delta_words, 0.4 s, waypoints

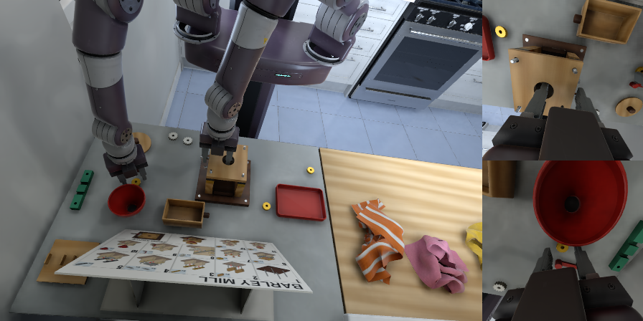R -223 677 358, -1 100 0, -89 0 -45, 44. L 17 587 394, 0 100 0, -100 0 6, 55. Base. Camera 716, 12 83 55, 99 -15 0

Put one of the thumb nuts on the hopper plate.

R right 1 down 26 tipaway 0 L right 0 B500500500
